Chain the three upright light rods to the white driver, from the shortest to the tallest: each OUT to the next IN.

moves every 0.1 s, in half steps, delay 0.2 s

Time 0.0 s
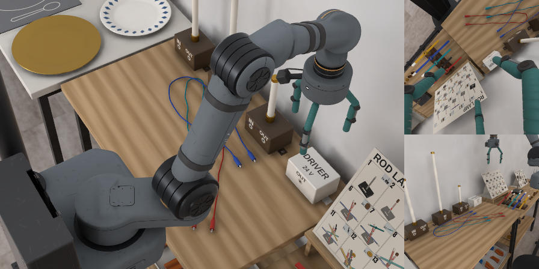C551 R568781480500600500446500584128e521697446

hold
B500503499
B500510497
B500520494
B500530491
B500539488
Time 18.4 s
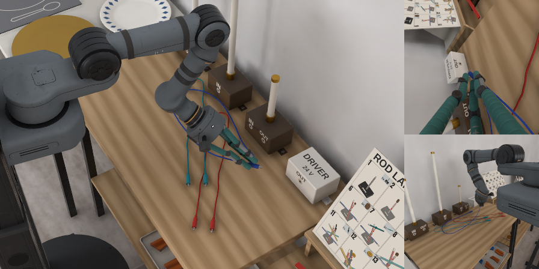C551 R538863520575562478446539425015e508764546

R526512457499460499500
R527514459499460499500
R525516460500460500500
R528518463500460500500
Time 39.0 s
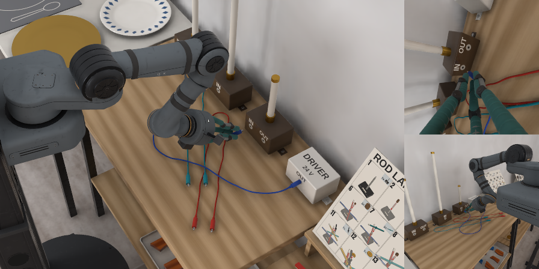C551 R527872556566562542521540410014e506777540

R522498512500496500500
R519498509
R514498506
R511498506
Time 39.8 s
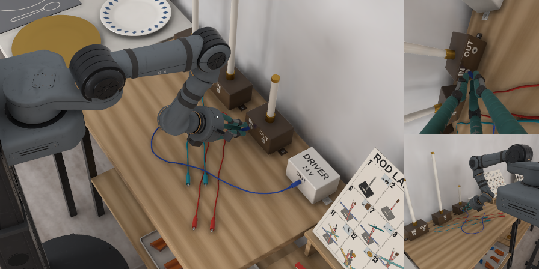C551 R533872559566561544522539411014e507773539

R521498513503500497500
R524496514503500494500
R524496514
R525496515
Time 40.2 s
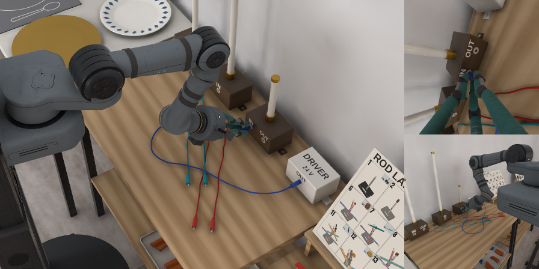C551 R534872560566561544522540411015e507773539

hold
R519496512
hold
hold
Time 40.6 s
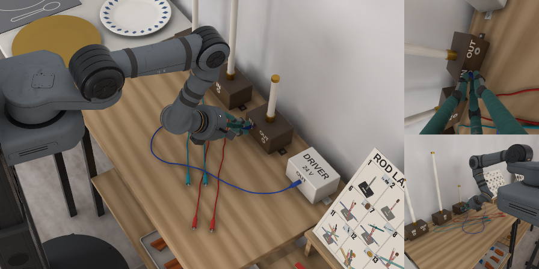C551 R535872561566561544522540411015e507773540

R510500505
R503502500502502496500
R499502499501502499500
R497502497
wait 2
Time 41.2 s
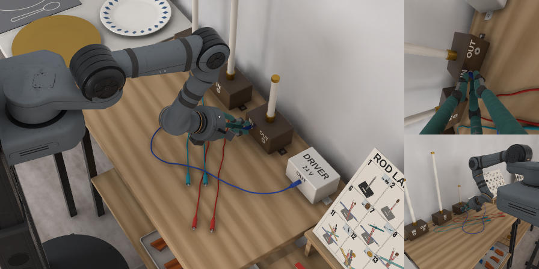C551 R535872561567559544522540411015e507774540

R497502497499500501510
R497502497499500501507
hold
hold
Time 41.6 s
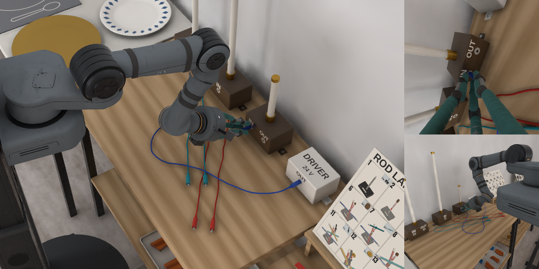C551 R535872561567560544522540411017e507774540

R493494496500504500500
R476482486500510500500
R468478480500520500500
R472482485500530500500
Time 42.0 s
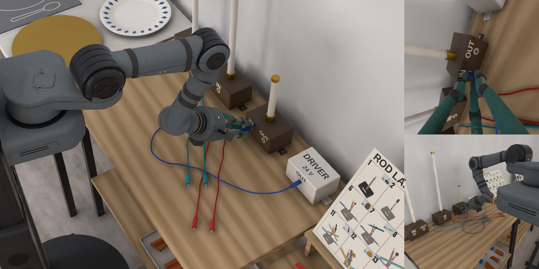C551 R534872560568560543521540411022e507774540

R478490488501536499511
R479494489501538499500
R481494488500538500500
R481494488500540500500
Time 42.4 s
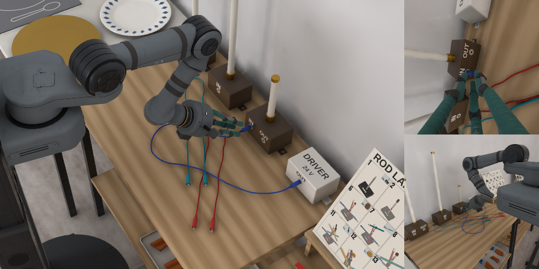C551 R528868556574560530504540409023e501775554

R479498487500540500500
R478500488500540500500
R481500488500540500500
R482500487500540500500
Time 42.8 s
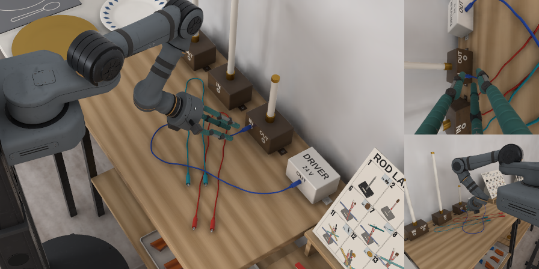C551 R524867554579561508478541411033e489774573

R479500487500538500500
R479502487499538501500
R481502488499538501500
R481504488501538501500
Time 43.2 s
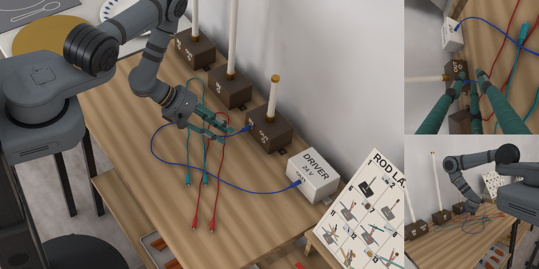C551 R520867550578560486454541421033e479771585

R481504488501538501500
R482504487500538503500
R482504487500538503500
R483504488501538501500
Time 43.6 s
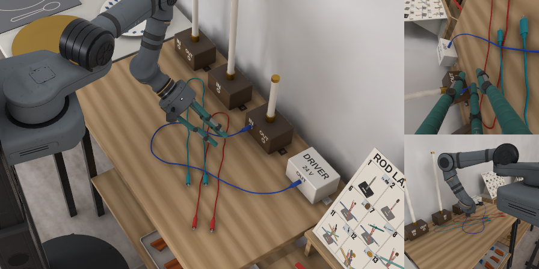C551 R517868548572560467436541435033e475767591

R483504488500536500500
R484506485500536500500
R484506485501538501500
R484506485501538501500
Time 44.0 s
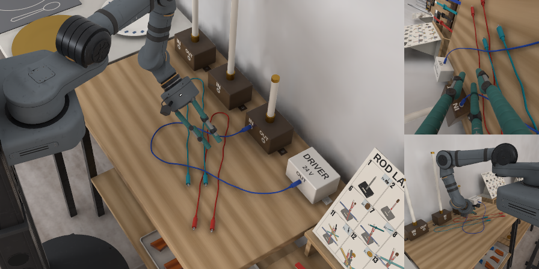C551 R512869545558561446419540458033e475765592

R485506487501536501500
R485506484500538500500
R485506484500538500500
R485506484500536500500
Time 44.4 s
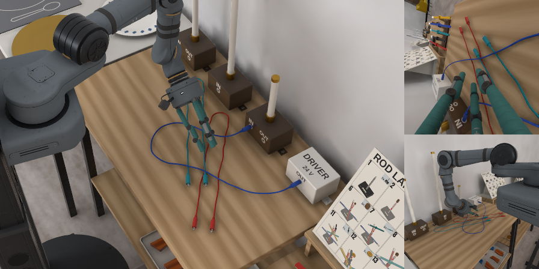C551 R509870541540562432410540482033e477765590

R488508484501536501500
R491510481501538501500
R492512480500534500500
R495512483500524500500
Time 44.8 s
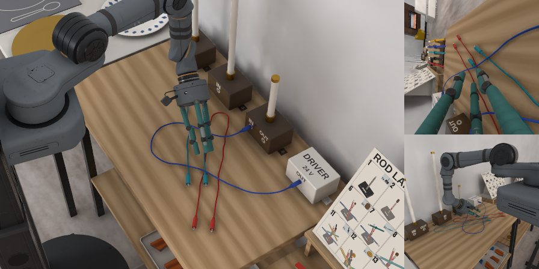C551 R506871538520562424408540508033e482768586

R498510486500514500500
R500508492500508500500
hold
hold
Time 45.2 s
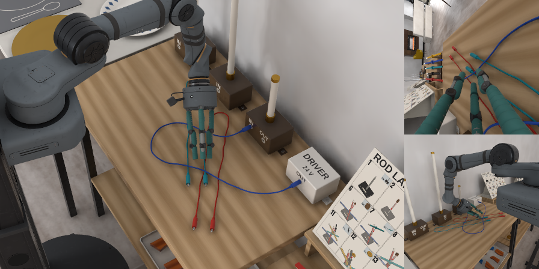C551 R504874535505562422411539525033e486772581

R499500499
hold
R500500500
R489500491500500500493
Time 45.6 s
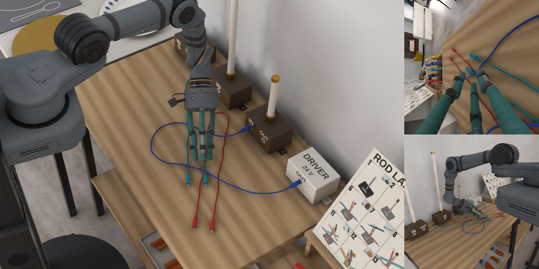C551 R504874534503562421412539527033e486773580

R468500475500502500500
R455502460
R449508454500504500500
R460516460
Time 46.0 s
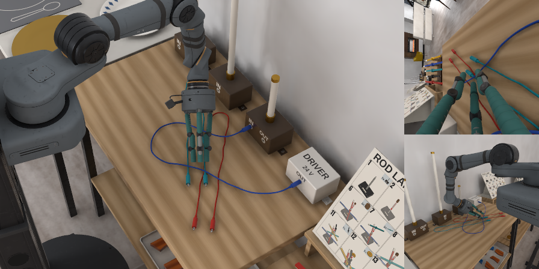C551 R501874531503562421412539527026e487771580

R481522474
R498522486
R500518492
R502510496
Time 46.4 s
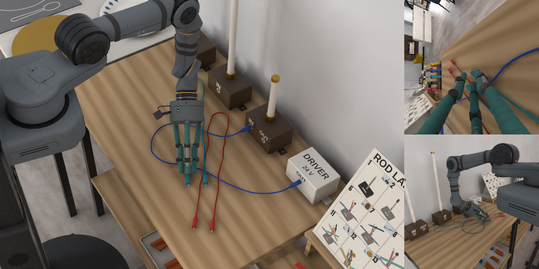C551 R494877523502562421413539528026e488773579

R500506500
R500506500
hold
R500506500501500499490
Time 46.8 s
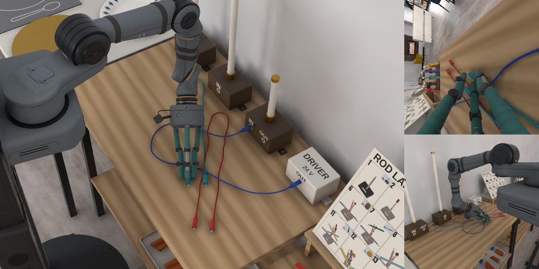C551 R494880522502561421412539528026e488775578

R500506500501500499490
R501506499500500500490
hold
hold
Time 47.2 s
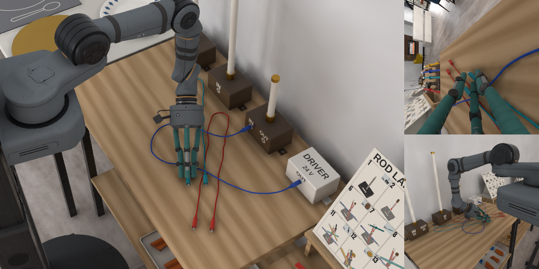C551 R493880522502561421413540528026e488775578

hold
R504504499501500499480
hold
hold
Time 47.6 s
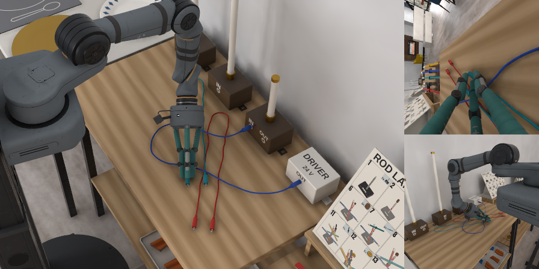C551 R493880522502561421412539529017e488776578

hold
hold
hold
hold
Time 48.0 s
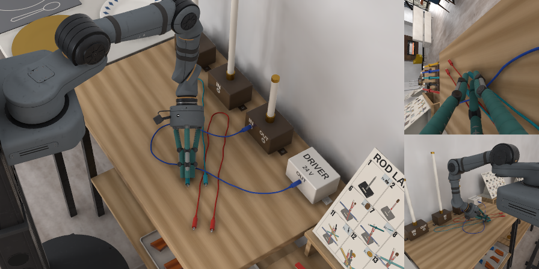C551 R493880522502562421413539529015e488776578

hold
R498474504500492500500
R495446513500484500500
R486438538500474500500
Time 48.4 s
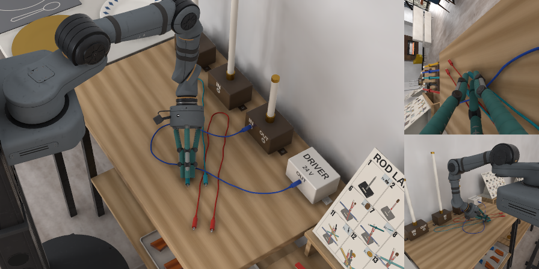C551 R494880522502562421412539528015e488776578

R479446560499466499500
R475460576497460500500
R474474581497460500500
R473484583499462501500
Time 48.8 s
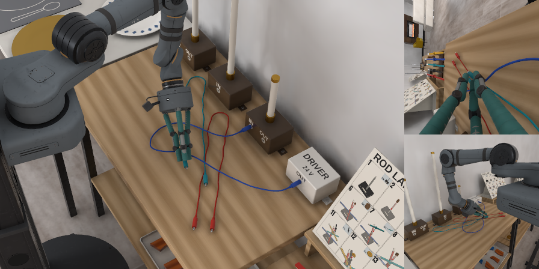C551 R491868531520562424409540509015e480763588

R474488584500462500500
R474490584500462500500
R474490584500462500500
R474490584500462500500
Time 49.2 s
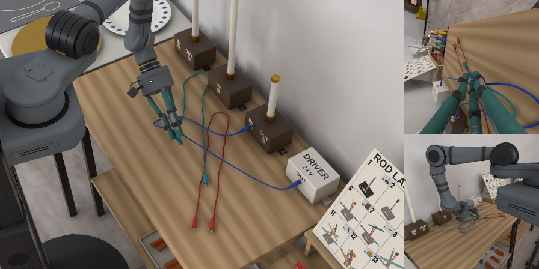C551 R486865547538562431409539485015e460760603

R476490583500462500500
R476492583500460500500
R476494583500460500500
R476498583500462500500
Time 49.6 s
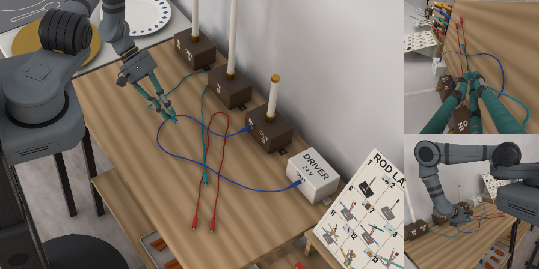C551 R480863565556562445417539460015e440758611

R477500584500462500500
R479502583500460500500
R479506583500460500500
R477508581500462500500
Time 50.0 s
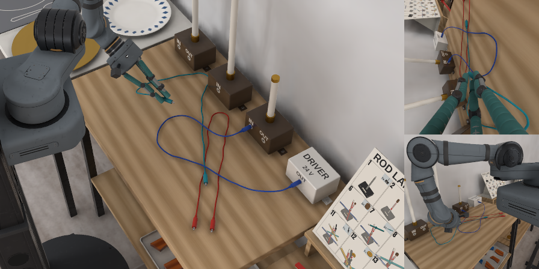C551 R475862586571562466435539435015e424757615

R479510580500462500500
R479512583503460500500
R480514581503460500500
R480514581500460500500
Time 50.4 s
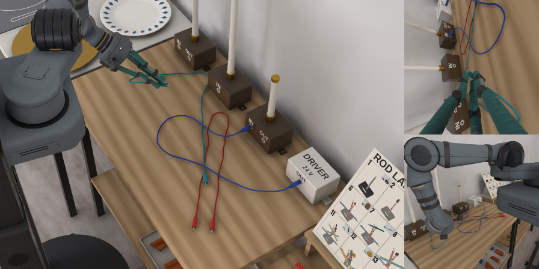C551 R470864603578562487456539419015e413759616

R480512581500460500500
R483512581500460500500
R484514580501460501500
R491514582501460501500
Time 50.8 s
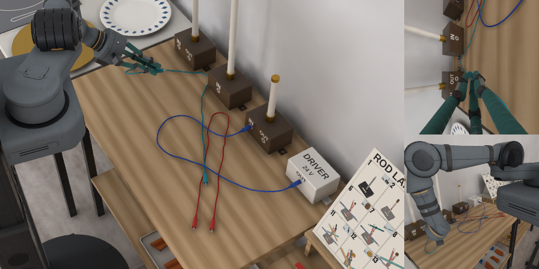C551 R465867621578561511481539410015e407762616

R499514581501462501500
R512516574500464500500
R525514562500468500500
R528512539500478500500
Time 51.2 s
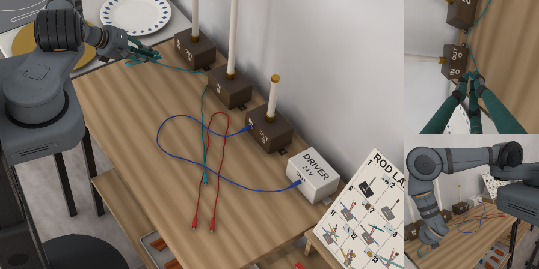C551 R463870636573562530504539408015e409764615

R523506519501488501500
R517502509
R508502503500498500500
R504502502
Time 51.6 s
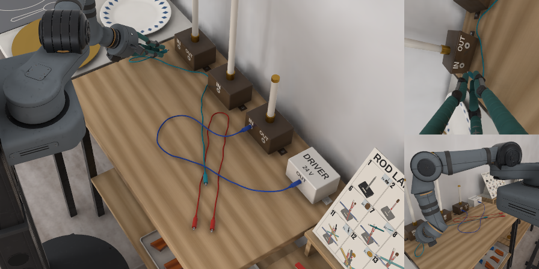C551 R468872646566562542520539410015e418767614

hold
hold
hold
R515500505
R529500508500498500500
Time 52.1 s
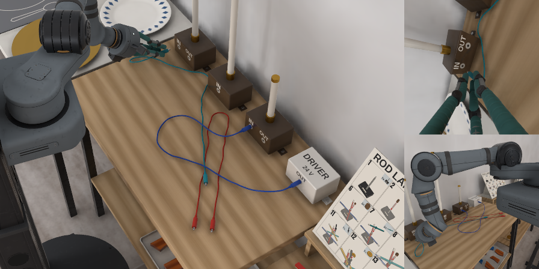C551 R469872646566562542520539410015e420767614

R532500511
R525498509
R518498508
R512498508
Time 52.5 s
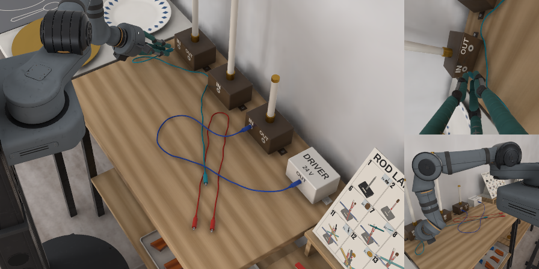C551 R474872648566562543521539410015e424767614

R511500509
R512500508501500499500
R515500508503500497500
R519498512
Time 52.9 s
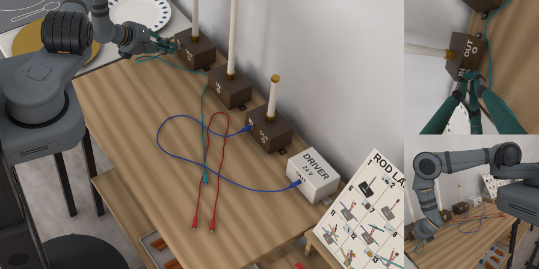C551 R477872649566562543521539410015e427767613

R524498514503502497500
R528498515504502496500
R528498515
hold
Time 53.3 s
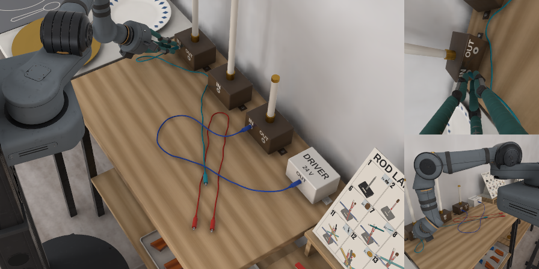C551 R478872650566562543521539410015e428768613

R522494512
hold
hold
R513498505503500497500
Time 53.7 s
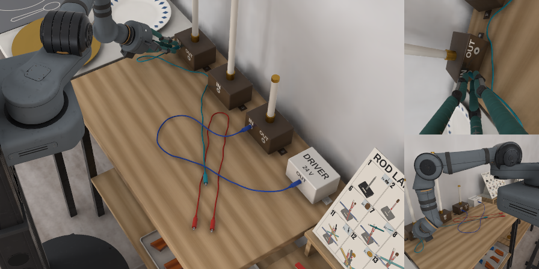C551 R479872651566562543521540411015e429768613

R503500500500500500500
R499500499
hold
R499500496
